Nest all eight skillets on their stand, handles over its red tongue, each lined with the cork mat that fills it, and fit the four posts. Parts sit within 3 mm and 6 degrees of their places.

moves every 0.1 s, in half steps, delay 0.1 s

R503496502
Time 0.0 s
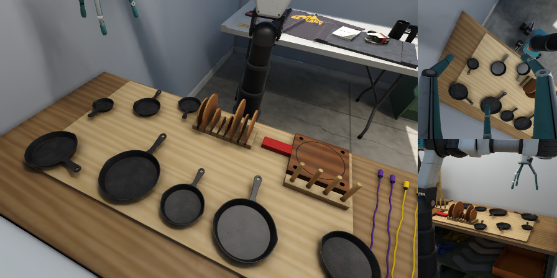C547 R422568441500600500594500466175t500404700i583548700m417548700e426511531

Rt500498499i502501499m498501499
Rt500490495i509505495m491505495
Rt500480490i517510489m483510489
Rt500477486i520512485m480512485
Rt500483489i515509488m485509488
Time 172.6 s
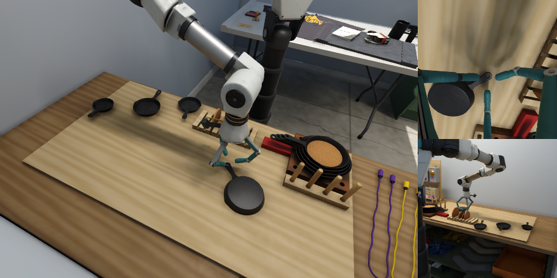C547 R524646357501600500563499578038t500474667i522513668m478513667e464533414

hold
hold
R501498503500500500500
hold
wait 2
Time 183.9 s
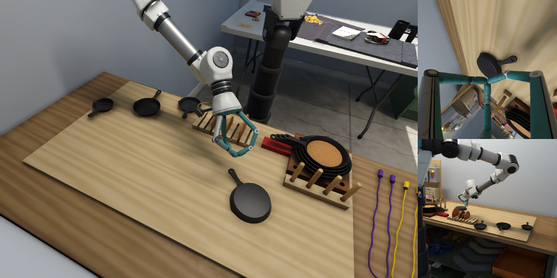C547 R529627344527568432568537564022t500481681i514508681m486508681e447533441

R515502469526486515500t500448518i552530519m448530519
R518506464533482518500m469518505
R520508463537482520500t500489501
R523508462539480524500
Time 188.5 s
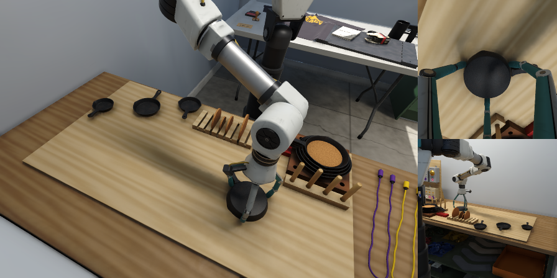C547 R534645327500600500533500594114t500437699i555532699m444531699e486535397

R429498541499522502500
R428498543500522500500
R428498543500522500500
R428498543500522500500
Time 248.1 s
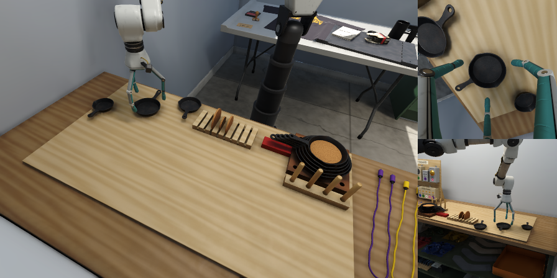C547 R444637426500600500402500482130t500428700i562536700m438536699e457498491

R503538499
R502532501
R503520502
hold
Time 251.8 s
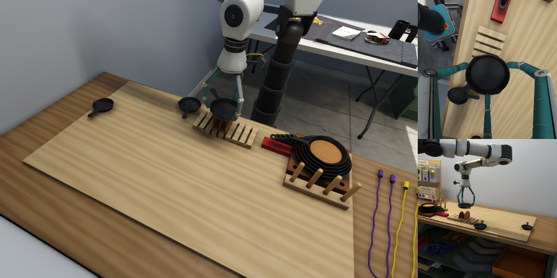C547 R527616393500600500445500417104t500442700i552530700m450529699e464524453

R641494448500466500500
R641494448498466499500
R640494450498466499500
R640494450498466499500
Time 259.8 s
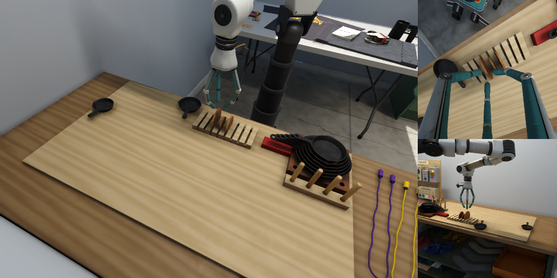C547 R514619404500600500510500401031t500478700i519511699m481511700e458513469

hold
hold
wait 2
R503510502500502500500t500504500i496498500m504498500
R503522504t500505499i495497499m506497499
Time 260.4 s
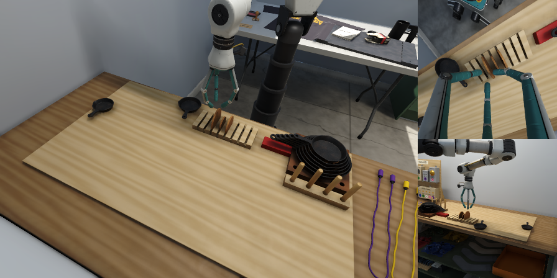C547 R514619404500600500510500400030t500479700i518511699m481511700e458513469

R503538504t500502500i499499500m502499500
R503544504t500502499i498499499m502499499
R503542502t500500501i500500501m499500500
R503534502
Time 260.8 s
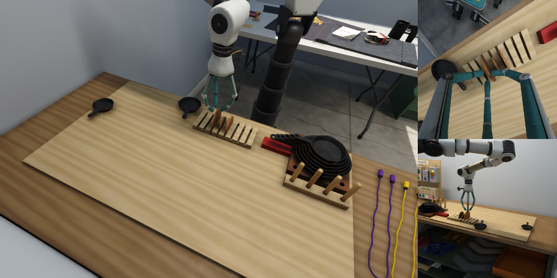C547 R514626404500600500509500400022t500483699i515509699m485509699e459516467

R501522503
hold
hold
hold
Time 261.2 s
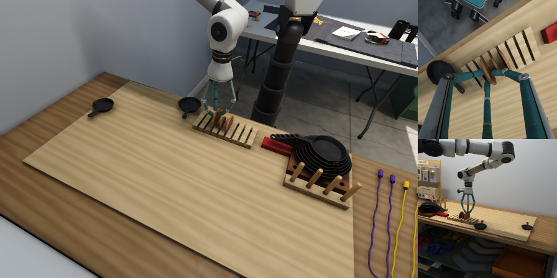C547 R514629404500600500509500400023t500482700i516509700m484509699e459517466

hold
R503498502t500507500i495497500m503498501
R504498500
Rt500507499i495497500m504498500
Rt500507500i495497500m505497500
Rt500506500i495497500m505497500
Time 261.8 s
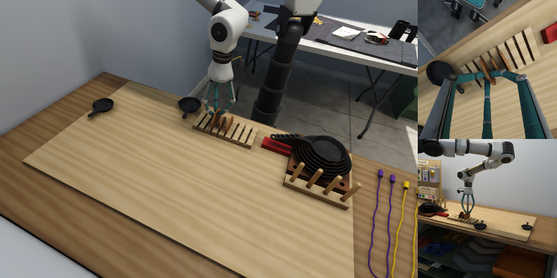C547 R514629404500600500509500400010t500491700i510506700m489506700e459517466

Rt500500499i499499500m505498500
Rm505497500
Rt500499499m505497499
R503494504t500501500i496498498m502500499
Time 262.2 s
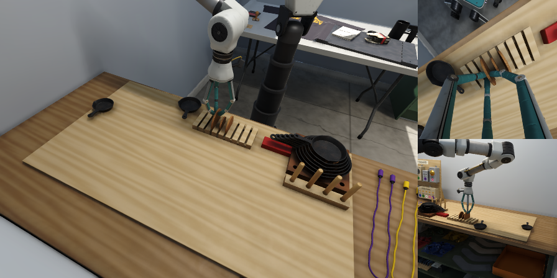C547 R514629404500600500509500400006t500490699i511506701m494503700e459517466

R503488504t500507498i488494495m508496496
R503472504t500513495i481489491m516492492
R503454502t500516493i476487489m521490490
R506424501i477486489m519491491
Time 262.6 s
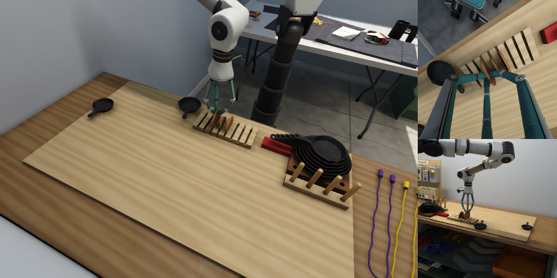C547 R515626404500600500509500400001t500494698i509506699m496501698e459516467

R514400496t500513495
R537390486497500494500t500513495i478486490
R565396474493500487500m519491491
R591418464490500481500
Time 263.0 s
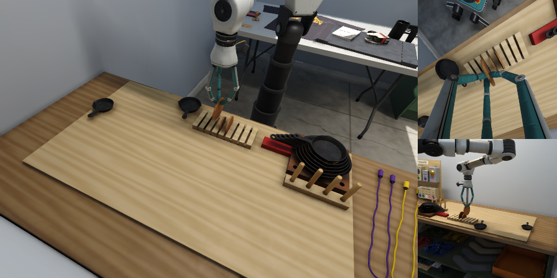C547 R518612402502600499509499400001t500494698i509506699m495501698e458513468

R610442454489500475500
R620466448486500472500
R626484446484500471500
R626496446485500469500
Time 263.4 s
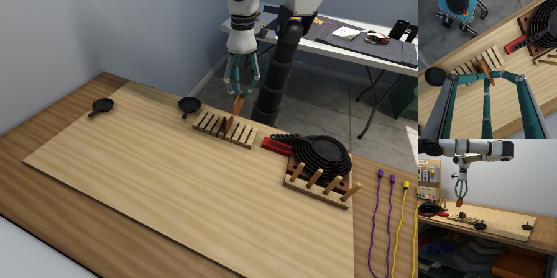C547 R536603394515599492509491401001t500494698i509506699m495501698e461517461

R628504447485500469500e524534445
R629508446485500469500e527536444
R629510446485500469500e528538445
R629510446485500469500e530538446
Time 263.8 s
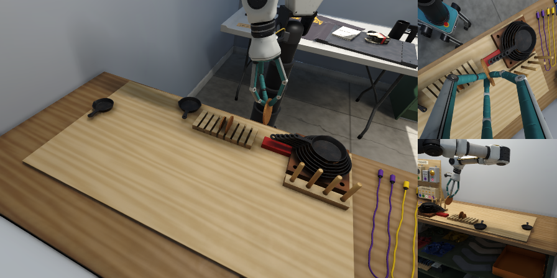C547 R560604383533593484506481402001t500494698i509506699m495501698e465524451

R626512446485500469500e534544448
R626514446485500469500
R628516447485500469500
R625518448487500470500
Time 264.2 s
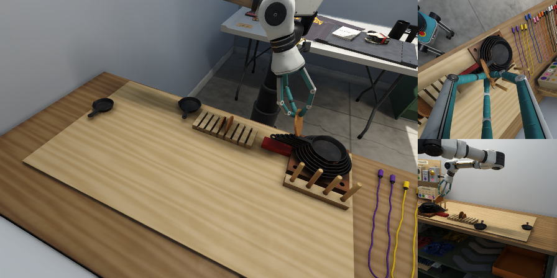C547 R578605374546586478503474403001t500494698i509506699m495501698e472532441

R619522450487500470500
R598526459490500476500
R573526472494500483500
R543518485
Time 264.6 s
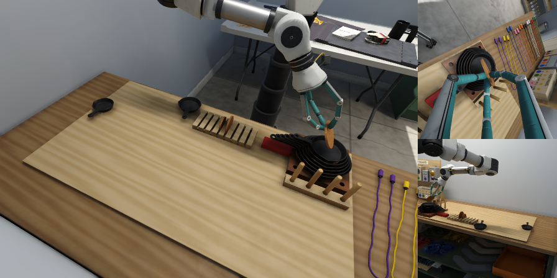C547 R599609365559576473498468405001t500494698i509506699m495501698e480542434

R521508496496500495500
hold
hold
R501498503
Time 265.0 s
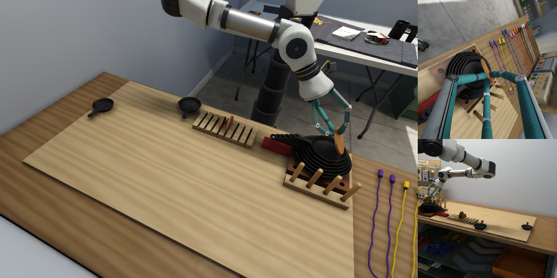C547 R601611364561574472498467406001t500494698i509506699m495501698e481544434

hold
hold
R503504502497496501500
R505510503496494503500
R508518502494490503500
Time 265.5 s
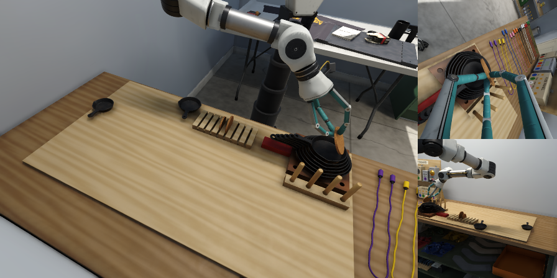C547 R601612364561574472500465406001t500494698i509506699m495501698e481544434

R508522502493490505500
R506524501494492503500
R505520503
R503514504
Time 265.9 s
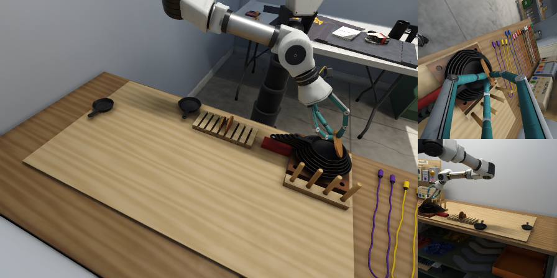C547 R602615364561574473504463407001t500494698i509506699m495501698e482545433

hold
hold
hold
hold
R501500503503502499500t500507498i489493496m510495496
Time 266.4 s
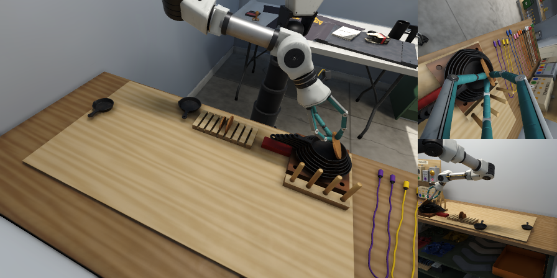C547 R602616364561574473504462407001t500494698i509506700m495501698e483546433

R498502503504504497500t500499500i500500501m500500501
R494508506506508497500i501500500m499500500
R489514508508510498500t500499500i501500500m499501500
R485522510506510497500t500499500i501501499m498501499
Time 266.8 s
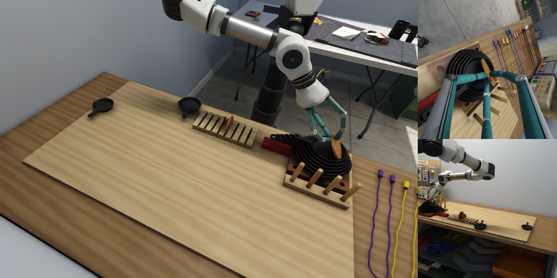C547 R601618364561574473500465406005t500492698i511507700m494501699e482546434

R483528511t500498499i501501499m498502499
R482532513t500493500i504502499m493505500
R482530513500500500500t500493501m494505501
R476516514i502501500m495504501
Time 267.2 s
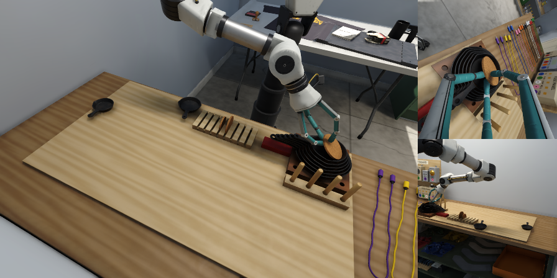C547 R598623366561574472498467406017t500486698i514509699m488506699e480547437

R472496517
R472466517i499499500
R475440516
R480432512e473450512
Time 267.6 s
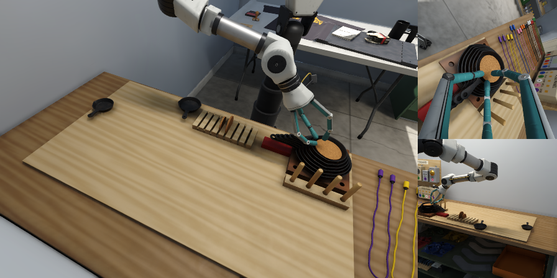C547 R593620368561574472498467406019t500484699i514508699m486507699e477544440

R485438510
R493456508
hold
hold
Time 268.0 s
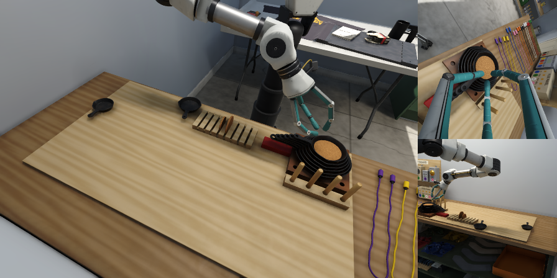C547 R591612369561574472498467406019t500484699i514508699m486507699e474538441

R501496503
hold
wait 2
R490498510501494503500t500493500i506503500m495504500
R473500519502486505500t500488500i511506500m490507500
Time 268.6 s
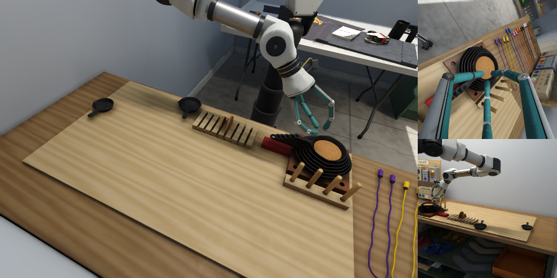C547 R591612369561574473498467406020t500484699i514508699m486508699e474538441

R449502531503474511500t500484500i514508500m486508500
R428502543504466514500t500484500i515509500m485508500
R417502550505458516500t500483500i515509500m485508500
R412502556504454518500t500483500i515509500m485509500
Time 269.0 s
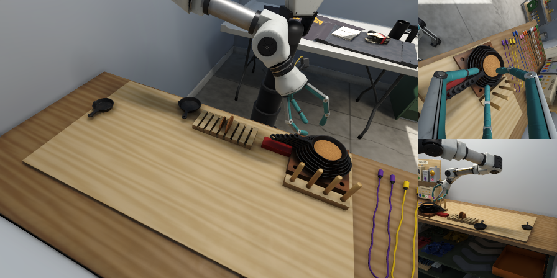C547 R582613374560578482513468406060t500463699i531518699m469518699e470531445

R411502558503452520500t500483500i515508500m485509500
R410502560501452519500t500484500i515508500m485509500
R411502558501452519500t500487500i512507500m487507500
R410502560501452519500t500492500
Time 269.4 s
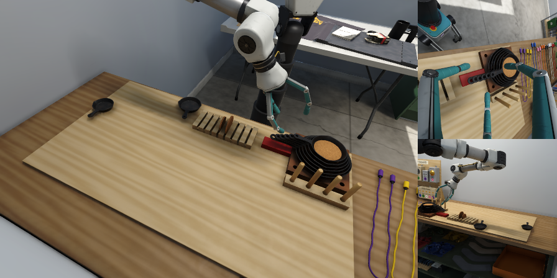C547 R567614384554584497540472413105t500441699i551529700m449529699e466526450

R410504560498452520500
R410504560497452519500m499501500
R410504560496452520500
R410504560496452520500
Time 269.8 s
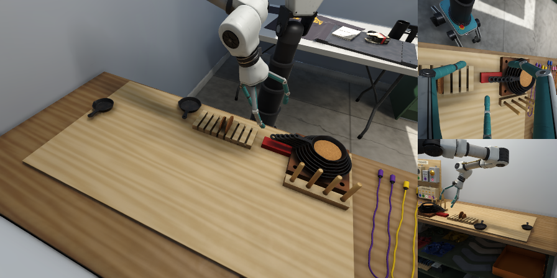C547 R551615394544589509564476427116t500435699i555532700m444532699e463522456

R411504561494452519500
R411504561492452518500
R410504562490454517500
R410504562490454517500
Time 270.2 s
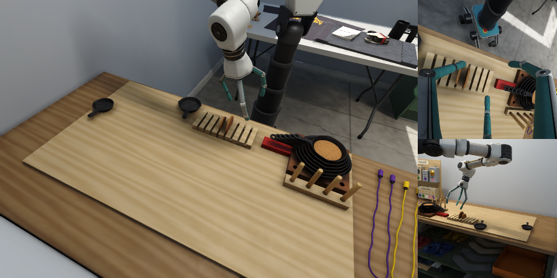C547 R533617405530594516585482450116t500435699i555532700m444532699e460517463

R410506562491454516500
R410506562490452515500
R410506562488452514500
R410506564488452514500
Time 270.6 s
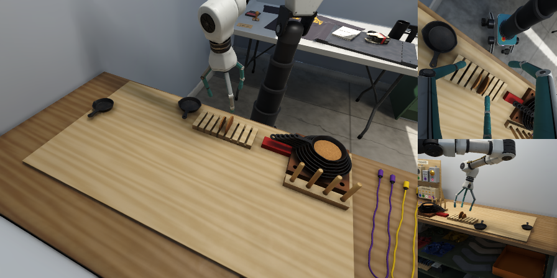C547 R520618414519597517595486472116t500435699i555532700m444532699e458510473

R410510564486454513500e491452578
R410514564484454512500
R411520565484454512500
R412528563483454511500
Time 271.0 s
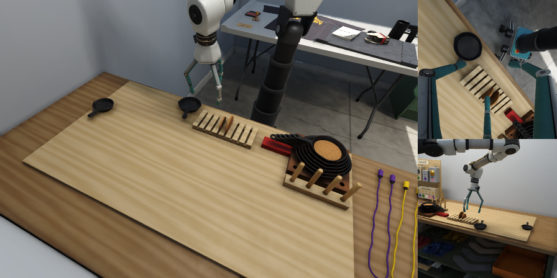C547 R504620423508599512600492498116t500435699i555532700m444532699e457502485

R420540558483454509500
R431552551484456507500
R452556537485462506500
R473550524488470505500
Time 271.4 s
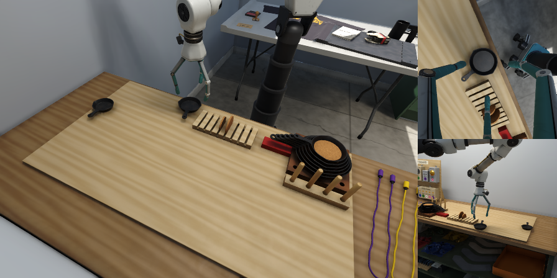C547 R490627432501600505597498524116t500435699i555532700m444532699e457496492

R489534512
hold
hold
hold
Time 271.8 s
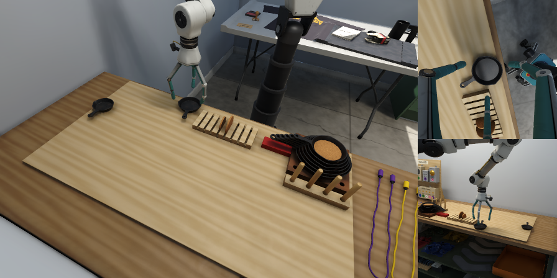C547 R488633434500600500594500534116t500435699i555532700m444532699e457496491

hold
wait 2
R504510500
R505524498
R504540497
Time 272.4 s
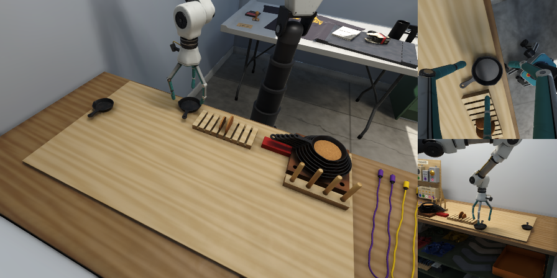C547 R488635434499600500594500534116t500435699i555532700m444532699e457497490

R503548499
R502544501
R503536502
R502522501498500499500
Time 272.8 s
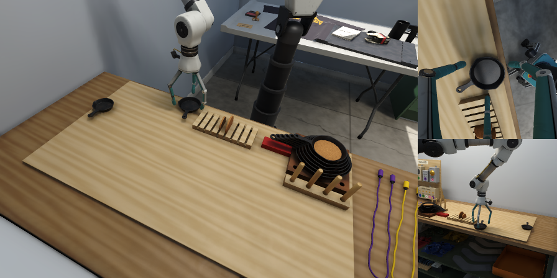C547 R488641433500600501594500534116t500435699i555532700m444532699e457501486

hold
hold
Rm498502500
hold
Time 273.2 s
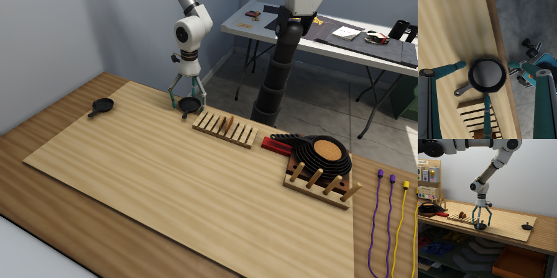C547 R488644433500600500594500534115t500435699i555532700m445531700e457502485

Rm497502500
Rt500506500i495497500m505498500
Rt500512500i490494500m510495500
Rt500513500i490494500m510494500
Rt500511500i490494500m509494500
Rt500504500i494497500m505497500
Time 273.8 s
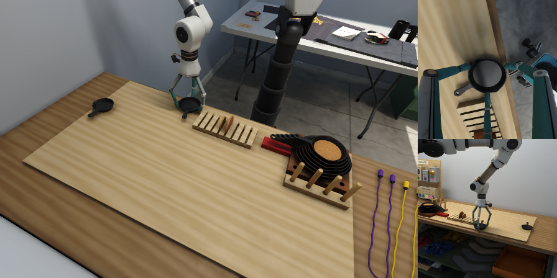C547 R488644433500600500594500534091t500448699i546527700m455526700e457502485

Rt500507499i489494499m510494499
R502488501t500508499i489493499m511494499e500502509
R502472501
R508446498500508500500t500507500
R517420494500522500500
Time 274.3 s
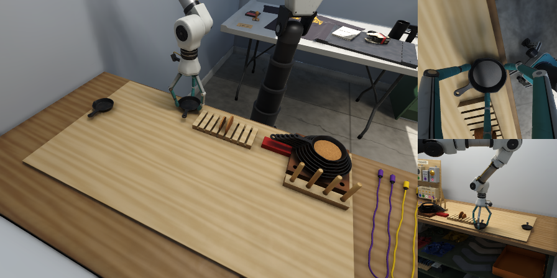C547 R488640433500600500594500533090t500449699i545526699m456526700e457500488

R540404481500534500500
R562404466500542500500
R586418452500546500500
R603436443500548500500
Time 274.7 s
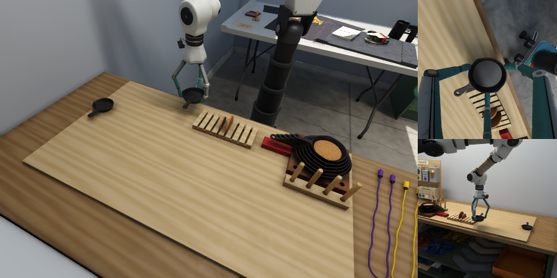C547 R498625427500600500600500509090t500449699i545526699m456526700e457498490

R611452436500548500500
R617466434500548500500
R617474433500548500500
R620480432500548500500
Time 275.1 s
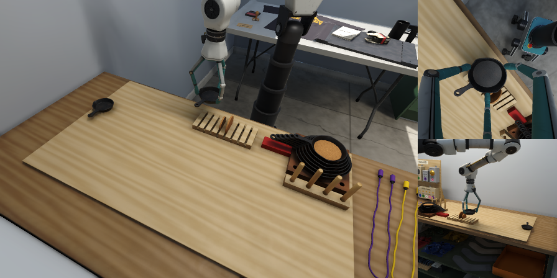C547 R514620418500600500599500486090t500449699i545526699m456526700e457508477

R620482432500548500500
R621482430500548500500
R620484432500548500500
R620484432498548499500e555564384
